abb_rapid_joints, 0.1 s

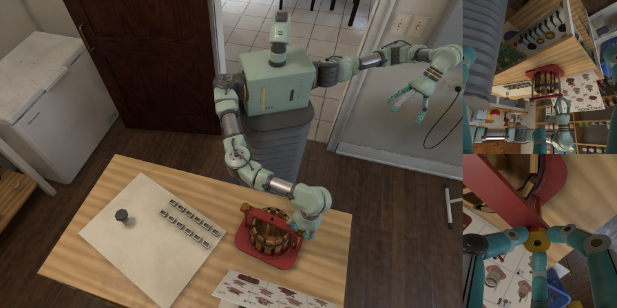R joints 89 7 -79 56 -139 122 115, 614 -42 226, -1 1 -100, 31 95 0, 24, tips 0 -23 146, 17 7 146, -16 9 146. L joints 110 107 -77 109 -98 129 22, 257 467 363, 22 -54 -82, 65 71 -29, 142, tips 0 82 147, 71 -41 147, -71 -41 147. Torso joints 492. Base. Camera 978 -331 1279, -58 8 -81, 19 98 -4
T_ROB_R: MoveAbsJ [88.9,7.1,-78.5,56.2,-138.8,122.2,114.6], vmax, fine, tool0;
T_ROB_R: g_MoveTo 24.0;
T_ROB_R: Set_thumb [0.0,-23.0,145.8];
T_ROB_R: Set_index [17.2,7.3,145.7];
T_ROB_R: Set_middle [-16.2,8.8,145.7];
T_ROB_L: MoveAbsJ [109.8,106.7,-76.9,109.2,-98.5,128.9,22.2], vmax, fine, tool0;
T_ROB_L: g_MoveTo 142.1;
T_ROB_L: Set_thumb [0.0,82.0,146.6];
T_ROB_L: Set_index [71.1,-41.0,146.5];
T_ROB_L: Set_middle [-71.1,-41.0,146.5];
Set_torso [491.8];
Set_base [0.0,0.0,0.0];

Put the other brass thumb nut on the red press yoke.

T_ROB_R: MoveAbsJ [86.6,6.1,-73.2,55.3,-146.9,126.9,151.7], vmax, fine, tool0;
T_ROB_R: g_MoveTo 10.2;
T_ROB_R: Set_thumb [0.0,-20.4,144.8];
T_ROB_R: Set_index [16.2,5.9,145.2];
T_ROB_R: Set_middle [-15.2,6.8,145.2];
T_ROB_L: MoveAbsJ [109.8,106.7,-77.0,109.2,-98.5,128.8,22.1], vmax, fine, tool0;
Set_base [-0.1,-0.1,0.0];
